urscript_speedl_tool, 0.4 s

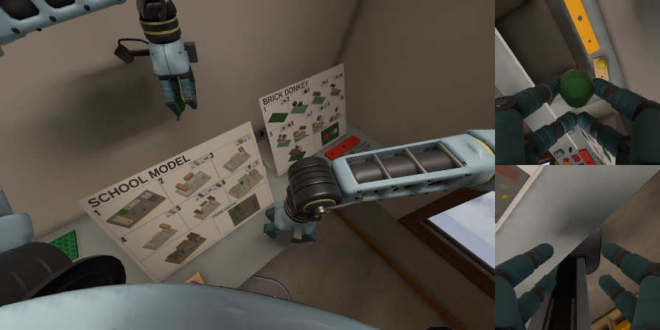R 98 456 133, 0 100 0, 98 0 -17, 45, tips 18 -30 131, 19 31 131, -19 30 131, -19 -31 131. L -146 251 364, 0 100 0, -16 0 99, 24, tips 19 19 131, 19 -21 131, -19 -7 127, -19 6 127. Base. Camera 588, 0 81 59, 100 0 0

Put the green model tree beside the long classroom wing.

speedl(in_tool([0.000, -0.001, 0.000, 0.00, 0.00, 0.00]), a=5) # right
rq_move(153) # right
set_thumb([0.000, 0.000, 0.000]) # right
set_index([0.000, 0.000, 0.000]) # right
set_middle([0.000, 0.000, 0.000]) # right
set_ring([0.000, 0.000, 0.000]) # right
speedl(in_tool([0.001, 0.000, 0.000, 0.00, 0.00, 0.00]), a=5) # left
rq_move(234) # left
set_thumb([0.000, 0.000, 0.000]) # left
set_index([0.000, 0.000, 0.000]) # left
set_middle([0.000, 0.000, 0.000]) # left
set_ring([0.000, 0.000, 0.000]) # left
set_base([-0.116, 0.065, 0.480])
